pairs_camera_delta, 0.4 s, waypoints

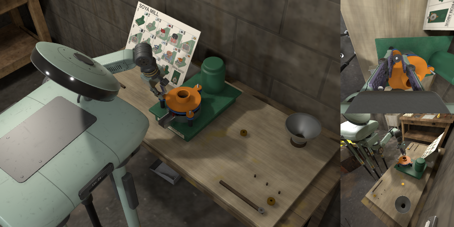R -40 -91 1622, 24 51 82, 66 -71 25, 22. Base. Camera 1285, -5 -69 -72

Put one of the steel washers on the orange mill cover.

position x=+0 y=+0 z=+0 rotation rx=+0.4 ry=-0.2 rz=+0.2 grip=+8 | base forward=+0 left=+0 turn_left=+0.0
